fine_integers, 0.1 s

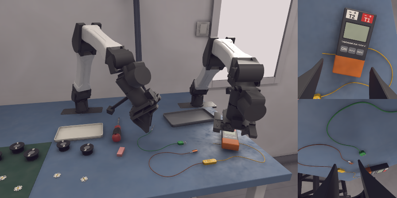R 415 -11 903, 10 56 -82, -95 31 9, 34. L 443 285 884, -16 5 -99, 41 91 -2, 75. Camera 1041 -78 1257, -92 11 -37, 12 99 0
41463,-1055,90316,-15265,21622,5817,3411,44262,28525,88356,-6321,-29079,-264,7500

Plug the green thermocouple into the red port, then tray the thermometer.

41510,2004,89446,-16408,20098,6317,3411,44270,28533,88353,-6317,-29088,-265,7500
